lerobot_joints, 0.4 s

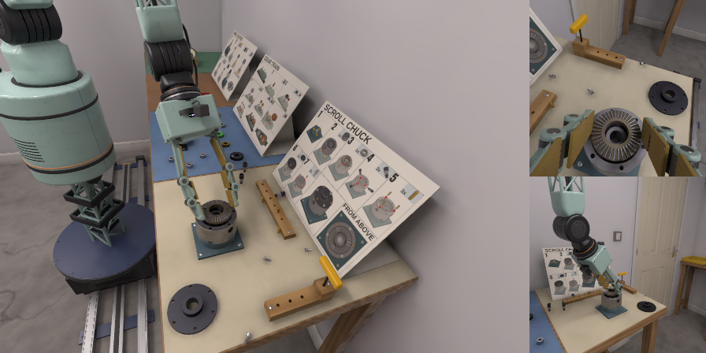R joints 104 42 129 -148 31 -7, -243 -730 984, -40 -48 -78, -76 65 -1, 72. Torso joints 220. Base. Camera -640 -920 1419, 77 15 -62, 27 -96 9
{"j1.pos": 103.8, "j2.pos": 41.6, "j3.pos": 129.4, "j4.pos": -148.0, "j5.pos": 30.8, "j6.pos": -6.6, "grip.pos": 41, "t1.pos": 220.4, "forward.pos": 0.0, "left.pos": 0.0, "turn_left.pos": 0.0}

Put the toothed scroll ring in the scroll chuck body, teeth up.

{"j1.pos": 103.9, "j2.pos": 41.7, "j3.pos": 129.1, "j4.pos": -147.7, "j5.pos": 30.1, "j6.pos": -7.1, "grip.pos": 36, "t1.pos": 220.5, "forward.pos": 0.1, "left.pos": 0.0, "turn_left.pos": 0.0}
